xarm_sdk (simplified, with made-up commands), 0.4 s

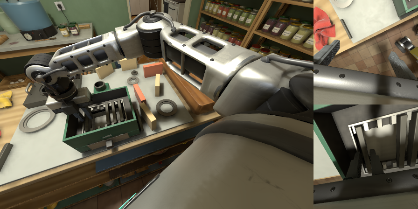R 467 15 104, 0 0 -100, -32 -95 0, 20. L 407 238 289, 26 0 -97, -84 -50 -23, 110. Base. Head -38 50. Camera 101 -48 472, 50 -40 -77, -62 -78 0
right.set_servo_cartesian([466.9, 14.8, 103.7, 180.0, 0.2, -18.8])
right.set_gripper_position(151)
left.set_servo_cartesian([406.7, 238.1, 289.0, -166.9, -7.3, -61.0])
left.set_gripper_position(850)
base.move(0.0, 0.0, 0.0)
head.move(-38.5, 49.9)

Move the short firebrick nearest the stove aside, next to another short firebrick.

right.set_servo_cartesian([445.2, -23.0, 140.6, 180.0, 0.2, -16.5])
right.set_gripper_position(352)
left.set_servo_cartesian([406.5, 238.2, 289.1, -166.9, -7.3, -61.0])
